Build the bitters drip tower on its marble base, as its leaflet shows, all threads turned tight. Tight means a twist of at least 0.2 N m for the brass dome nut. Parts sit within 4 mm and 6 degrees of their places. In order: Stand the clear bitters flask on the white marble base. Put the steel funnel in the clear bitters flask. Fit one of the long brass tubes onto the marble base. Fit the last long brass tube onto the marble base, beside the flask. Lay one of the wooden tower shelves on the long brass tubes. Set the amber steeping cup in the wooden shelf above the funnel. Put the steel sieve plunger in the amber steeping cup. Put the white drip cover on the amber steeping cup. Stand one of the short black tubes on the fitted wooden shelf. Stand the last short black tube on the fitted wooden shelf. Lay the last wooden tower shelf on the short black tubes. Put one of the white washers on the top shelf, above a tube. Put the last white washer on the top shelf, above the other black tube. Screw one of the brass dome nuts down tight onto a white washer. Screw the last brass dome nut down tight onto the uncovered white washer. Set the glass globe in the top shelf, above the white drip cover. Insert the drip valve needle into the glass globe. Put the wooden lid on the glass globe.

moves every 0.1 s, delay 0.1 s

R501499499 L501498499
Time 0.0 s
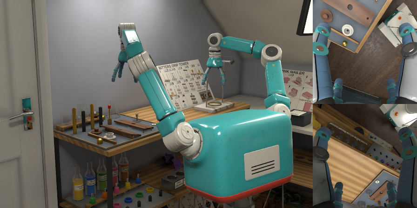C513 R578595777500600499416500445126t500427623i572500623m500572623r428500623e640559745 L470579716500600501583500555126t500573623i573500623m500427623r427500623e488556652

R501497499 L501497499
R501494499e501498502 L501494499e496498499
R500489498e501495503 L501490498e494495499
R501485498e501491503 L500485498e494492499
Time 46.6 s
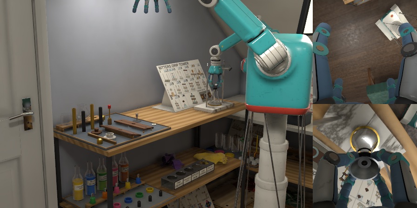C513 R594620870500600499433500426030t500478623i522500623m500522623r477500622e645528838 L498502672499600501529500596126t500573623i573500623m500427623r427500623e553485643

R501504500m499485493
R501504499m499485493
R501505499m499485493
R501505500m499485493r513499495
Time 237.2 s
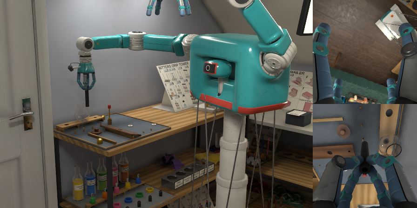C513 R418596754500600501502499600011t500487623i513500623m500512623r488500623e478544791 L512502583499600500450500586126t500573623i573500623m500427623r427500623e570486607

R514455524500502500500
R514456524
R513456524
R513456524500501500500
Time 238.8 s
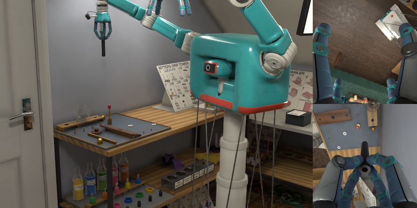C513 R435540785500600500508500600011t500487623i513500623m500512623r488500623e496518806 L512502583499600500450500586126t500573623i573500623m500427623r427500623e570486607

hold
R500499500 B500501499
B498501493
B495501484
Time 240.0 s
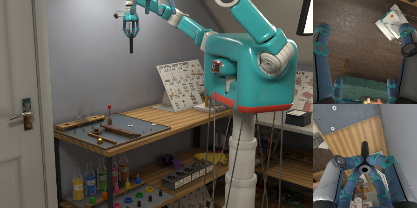C513 R472540822500600500531500595011t500487623i513500623m500512623r488500623e533518826 L499502608499600500472500596126t500573623i573500623m500427623r427500623e561486615

R501499501 B478491398
R502499502 L500498502500501500500 B477490392
B478488392
B478486394
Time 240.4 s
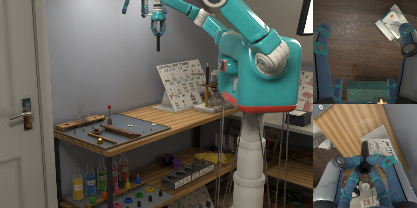C513 R512540847500600500551500586011t500487623i513500623m500512623r488500623e570518837 L491502632499600500494500600126t500573623i573500623m500427623r427500623e554486625

B479484394
B481483399
B482480404
B483479410
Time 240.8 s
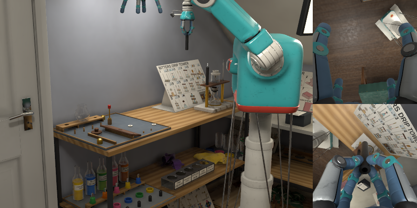C513 R553540862500600500568500573011t500487623i513500623m500512623r488500623e609518840 L488502657499600500515500599126t500573623i573500623m500427623r427500623e547486638

B485477418
R499499500 B487475427
B489474437
R499499500 L499500499 B492473451
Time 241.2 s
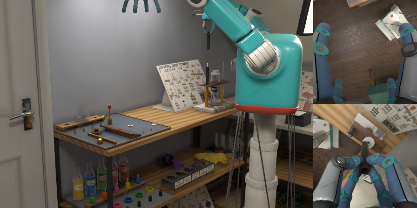C513 R584540868500600500579500562011t500487623i513500623m500512623r488500623e638518838 L487502676499600501530500595126t500573623i573500623m500427623r427500623e543486648

B495471466
R499499500 L500499499500499500500
R497499500
L500499497
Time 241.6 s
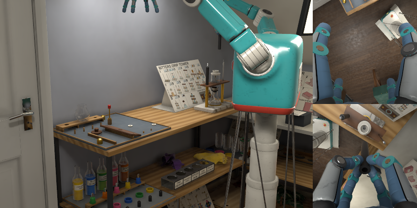C513 R597540871500600500583500555011t500487623i513500623m500512623r488500623e652518835 L486502686499600501537500593126t500573623i573500623m500427623r427500623e540486654

R501497498 L502498497
hold
R501499500
hold
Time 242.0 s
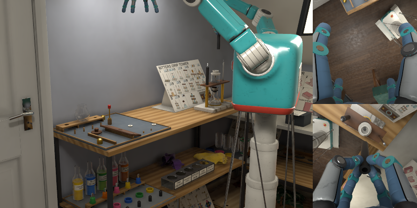C513 R596540870501600500583500556011t500487623i513500623m500512623r488500623e651518835 L486502685499600501537500593126t500573623i573500623m500427623r427500623e540486653

hold
hold
hold
R503501503 B500500500
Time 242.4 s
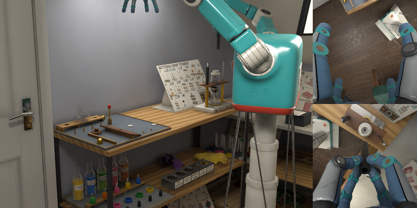C513 R596540870500600500583500556011t500487623i513500623m500512623r488500623e650518835 L486502685499600501537500593126t500573623i573500623m500427623r427500623e540486653

R506505508
R508511516
R519515523 L502498502
R526517528
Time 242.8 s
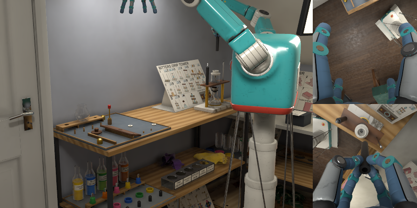C513 R597544875501600500583499556011t500487623i513500623m500512623r488500623e650518835 L484503684500600501536500593126t500573623i573500623m500427623r427500623e540486653

R522519529
R512518522 L499500499
R506516514501499499500
R504512507
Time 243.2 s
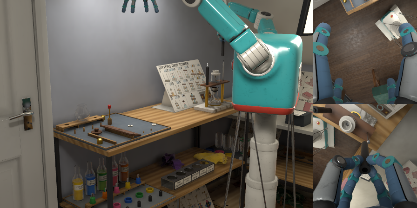C513 R606552886501600500583500556011t500487623i513500623m500512623r488500623e652521836 L485503685499600501536500593126t500573623i573500623m500427623r427500623e540486654

R503508502 L504497498
R500503499 L503498496
L500499498
hold
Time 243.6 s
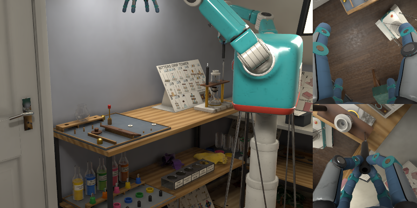C513 R607555887501600500583499556011t500487623i513500623m500512623r488500623e653522836 L486502684499600501537500593126t500573623i573500623m500427623r427500623e540486653

R500499500
hold
hold
R501499500
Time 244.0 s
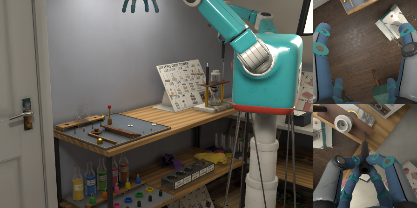C513 R607555887501600500583499556011t500487623i513500623m500512623r488500623e653522836 L486502685499600501537500593126t500573623i573500623m500427623r427500623e540486653

R502501501 L500499499
R504503501
R505503501
R504503501
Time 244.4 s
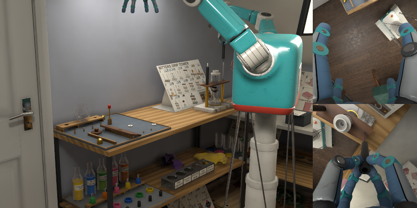C513 R607557887501600500583499556011t500487623i513500623m500512623r488500623e654522836 L486502685499600501537500593126t500573623i573500623m500427623r427500623e540486653

R502503500
R501504500
R501504500
R501504500
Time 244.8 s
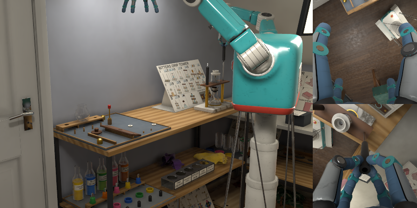C513 R608559888501600500583499556011t500487623i513500623m500512623r488500623e655522836 L486502685499600501537500593126t500573623i573500623m500427623r427500623e540486653

R501504499
R501504499t500512494m501482490r517500490
R500504500
R500504500
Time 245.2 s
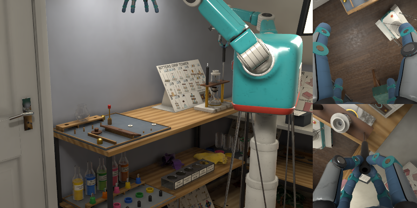C513 R608561888501600500583499556011t500487623i513500623m500512623r488500623e655522836 L486502685499600501537500593126t500573623i573500623m500427623r427500623e540486653

R501504500
R501502499
R501497499
R501496500
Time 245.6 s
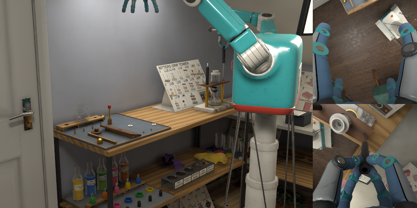C513 R608563888501600500583499556011t500487623i513500623m500512623r488500623e656523836 L486502685499600501537500593126t500573623i573500623m500427623r427500623e540486653

hold
hold
hold
hold
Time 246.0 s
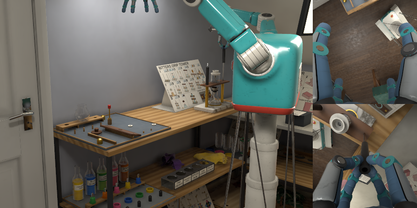C513 R608562888501600500583499556011t500487623i513500623m500512623r488500623e656523836 L486502685499600501537500593126t500573623i573500623m500427623r427500623e540486653

hold
R500499499
R499500498
R501500498
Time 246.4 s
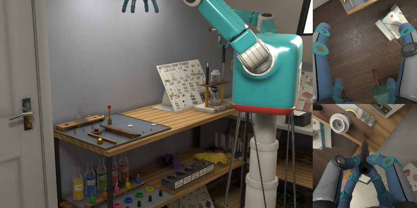C513 R608562888501600500583499556011t500487623i513500623m500512623r488500623e656523836 L486502685499600501537500593126t500573623i573500623m500427623r427500623e540486653

R503500499m501482490
R504500501m501482490
R503501502m501482490
R500501502m501482490
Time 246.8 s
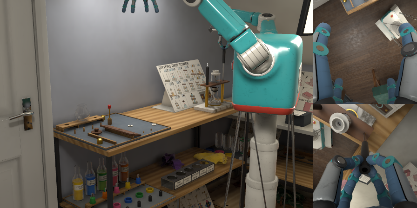C513 R608563888501600500583499556011t500487623i513500623m500512623r488500623e656523835 L486502685499600501537500593126t500573623i573500623m500427623r427500623e540486653

R498500501m501482490
R499500500m501482489
R501500498m501482490
Rm501482490
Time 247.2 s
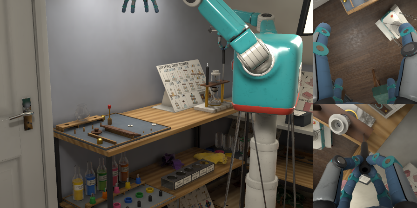C513 R608564888501600500583499556011t500487623i513500623m500512623r488500623e656523836 L486502685499600501537500593126t500573623i573500623m500427623r427500623e540486653

Rm501482490
Rm501482490
Rm501482490
R501500500
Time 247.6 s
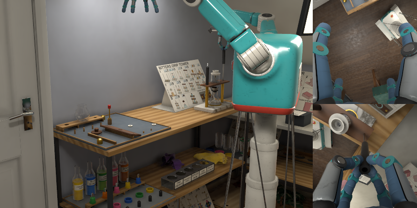C513 R608564888501600500583499556011t500487623i513500623m500512623r488500623e656523836 L486502685499600501537500593126t500573623i573500623m500427623r427500623e540486653

R501503500
R501507500
R501514500499500501500
R502521500
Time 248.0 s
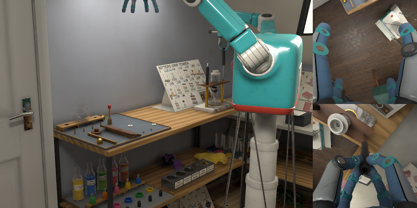C513 R608567888501600500582499557011t500487623i513500623m500512623r488500623e656523836 L486502685499600501537500593126t500573623i573500623m500427623r427500623e540486653

R502527500499500501500
R501530500
R501530500
R501528500
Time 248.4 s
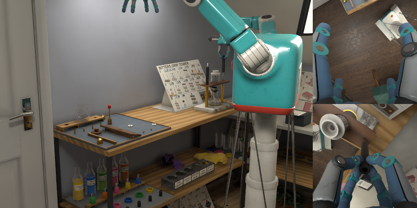C513 R608579888500600499583501556011t500487623i513500623m500512623r488500623e658525836 L486502685499600501537500593126t500573623i573500623m500427623r427500623e540486653

R500524500
R500518500
R501512500
R501507500
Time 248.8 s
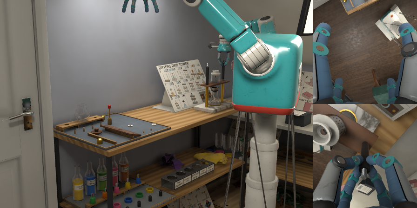C513 R608589888500600499583501556011t500487623i513500623m500512623r488500623e658527836 L486502684499600501537500593126t500573623i573500623m500427623r427500623e540486653

R500503500
hold
hold
Rt500511494i484500491m500483490r515500491
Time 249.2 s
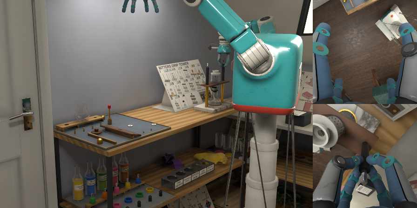C513 R608591888500600499583501556011t500487623i513500623m500512623r488500623e658527836 L486502684499600501537500593126t500573623i573500623m500427623r427500623e540486653

Rt500505497i493500496m500492496r507500496
Rt500499500i501500500m500501500r499500500
Rt500498500i502500500m500502500r498500500
R501499500t500497500i503500500m500503500r498500500
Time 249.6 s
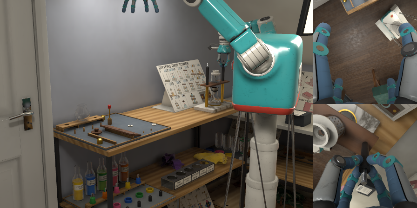C513 R608591888500600499583501557014t500486623i514500623m500513623r486500623e657527836 L486502684499600501537500593126t500573623i573500623m500427623r427500623e540486653

Rt500496500i504500500m500503500r497500500
Rt500494500i506500500m500507500r493500500
Rr494500500
Rr496500500
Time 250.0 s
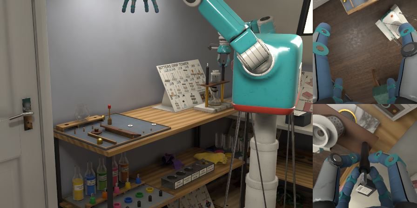C513 R608591888500600499582501557024t500481623i518500623m500518623r482500623e658527836 L486502684499600501537500593126t500573623i573500623m500427623r427500623e540486653

hold
hold
R501494500i501500500
R501488500
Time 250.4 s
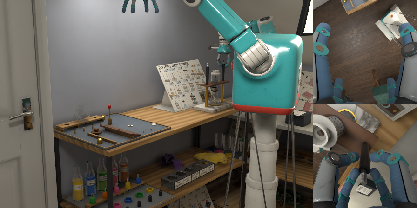C513 R608591888500600499582501557029t500479623i521500623m500521623r479500623e658527836 L486502684499600501537500593126t500573623i573500623m500427623r427500623e540486653

R500476499
R500464498500499501500t500498500i502500500m500502500r498500500
R496459493500497501500t500490500i510500500m500510500r490500500
R489462485500496501500t500482500i518500500m500518500r482500500
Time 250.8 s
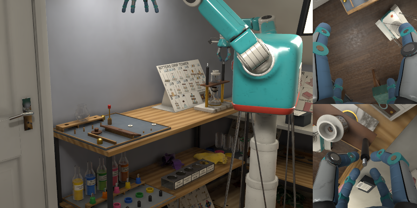C513 R608579887499600499582502557031t500478623i522500623m500522623r478500623e658526836 L486502685499600501537500593126t500573623i573500623m500427623r427500623e540486653

R480474476500495501500t500476500i525500500m500525500r475500500
R472486467500494502500t500474500i528500500m500528500r472500500
R468495461500494502500t500474500i529500500m500529500r471500500
R467499459500494502500t500481500i523500500m500523499r477500500
